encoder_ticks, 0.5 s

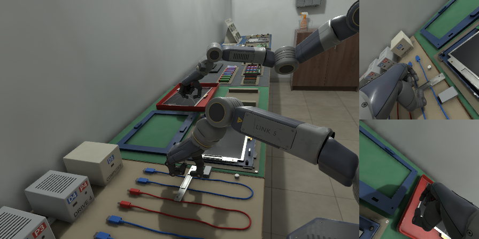R joints 24 59 -49 54 31 -63 15, 701 -228 54, 0 0 -100, 100 0 0, 11, tips 17 29 106, 17 65 108, 6 44 74, -10 40 66, -21 39 60. L joints 57 54 -82 88 34 -63 29, 571 269 19, 0 4 -100, -100 1 0, 14, tips 17 -27 106, 17 -68 108, 7 -44 74, -10 -40 66, -22 -39 60. Torso joints 551. Base. Camera 374 761 444, 34 -84 -42, -94 -33 -10
2324,2718,1494,2664,2404,1332,2224,11,17,29,106,17,65,108,6,44,74,-10,40,66,-21,39,60,2698,2659,1118,3045,2436,1335,2375,14,17,-27,106,17,-68,108,7,-44,74,-10,-40,66,-22,-39,60,551,0,0,2048

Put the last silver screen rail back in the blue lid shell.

2324,2718,1494,2664,2405,1332,2223,11,17,29,105,17,66,108,6,43,74,-10,40,66,-21,39,60,2703,2634,1104,3020,2423,1372,2356,14,17,-27,106,17,-68,108,7,-44,74,-10,-40,66,-22,-39,60,551,0,0,2048
